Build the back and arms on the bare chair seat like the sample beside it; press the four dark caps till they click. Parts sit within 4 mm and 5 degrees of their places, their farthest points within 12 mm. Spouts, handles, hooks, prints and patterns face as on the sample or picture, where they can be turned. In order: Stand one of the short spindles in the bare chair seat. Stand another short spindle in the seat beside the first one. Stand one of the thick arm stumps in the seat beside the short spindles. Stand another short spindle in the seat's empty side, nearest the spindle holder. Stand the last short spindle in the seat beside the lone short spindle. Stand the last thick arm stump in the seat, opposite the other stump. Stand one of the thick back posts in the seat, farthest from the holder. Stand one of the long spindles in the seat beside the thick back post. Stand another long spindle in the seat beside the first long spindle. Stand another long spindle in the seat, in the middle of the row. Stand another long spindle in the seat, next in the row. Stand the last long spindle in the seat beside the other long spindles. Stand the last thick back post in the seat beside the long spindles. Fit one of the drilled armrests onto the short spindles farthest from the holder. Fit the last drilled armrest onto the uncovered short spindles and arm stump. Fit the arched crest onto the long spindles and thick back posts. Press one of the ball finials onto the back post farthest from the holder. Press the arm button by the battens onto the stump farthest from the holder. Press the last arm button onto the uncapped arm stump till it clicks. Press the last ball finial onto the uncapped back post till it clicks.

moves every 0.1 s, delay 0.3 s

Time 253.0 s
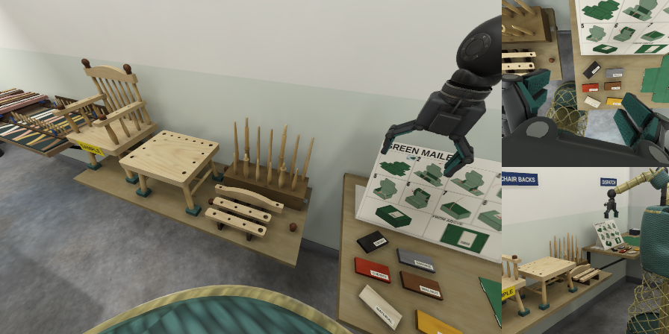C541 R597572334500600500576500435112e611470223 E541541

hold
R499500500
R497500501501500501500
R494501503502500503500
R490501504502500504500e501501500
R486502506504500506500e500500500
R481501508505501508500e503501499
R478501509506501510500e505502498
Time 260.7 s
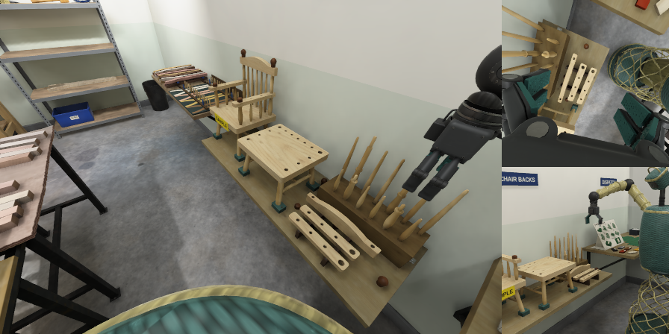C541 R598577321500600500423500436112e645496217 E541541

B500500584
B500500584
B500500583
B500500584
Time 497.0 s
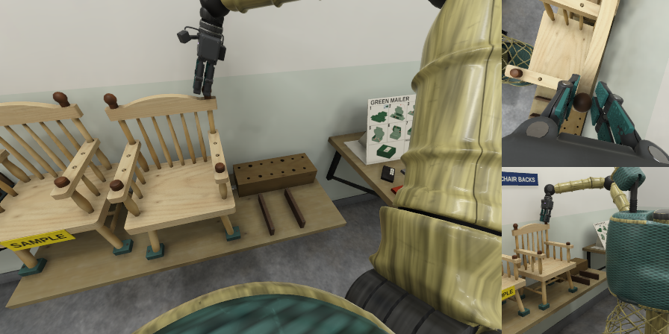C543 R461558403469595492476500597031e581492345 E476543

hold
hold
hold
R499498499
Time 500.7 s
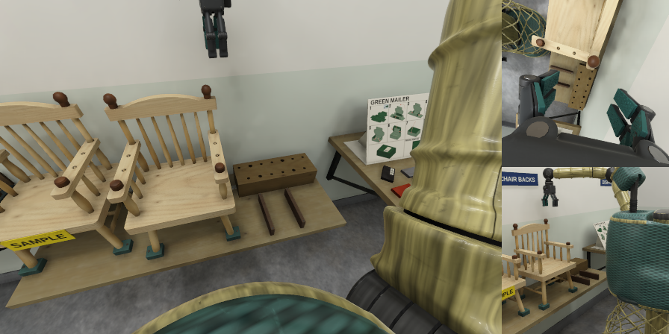C543 R475532403500600500476500597098e572478332 E476543

hold
hold
hold
hold
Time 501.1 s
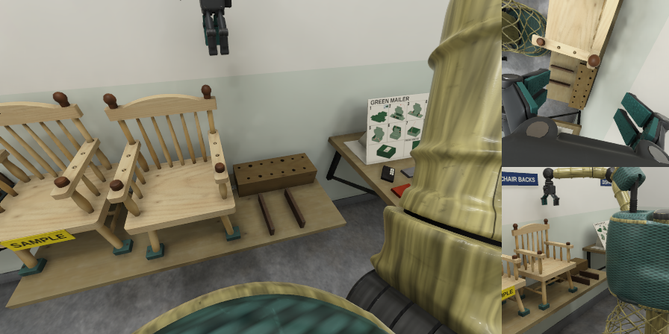C543 R476532403500600500476500597112e572478332 E476543

hold
hold
hold
hold
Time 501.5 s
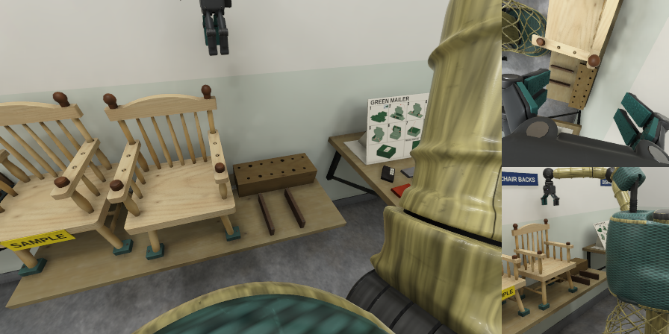C543 R476532403500600500476500597112e572478332 E476543

hold
hold
hold
hold
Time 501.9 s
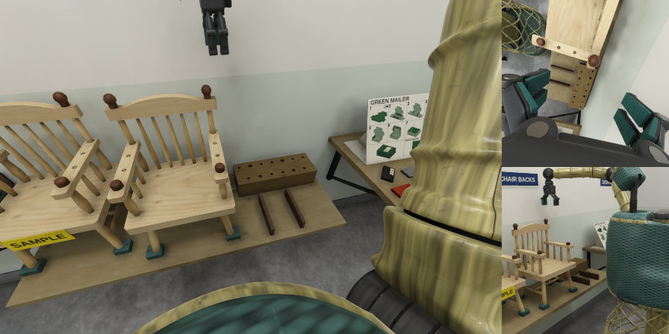C543 R476532403500600500476500597112e572478332 E476543

done
